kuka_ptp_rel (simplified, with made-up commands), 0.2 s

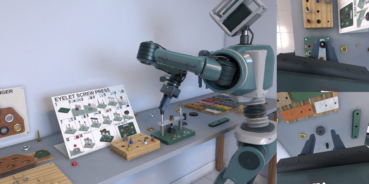R joints 79 80 -75 124 -89 96 -30, 351 -339 194, -1 -1 -100, -96 26 1, 45. L joints 108 29 -115 128 -99 95 -24, 367 172 171, 25 42 -87, 86 -50 0, 19. Torso joints 430. Base. Camera -272 1241 540, 58 -78 -22, -81 -59 -3

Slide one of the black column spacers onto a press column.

L: PTP_REL {A1 -1.34, A2 -0.38, A3 -1.00, A4 -0.33, A5 -1.66, A6 -0.67, A7 0.64}
L: GRIP(0.0)
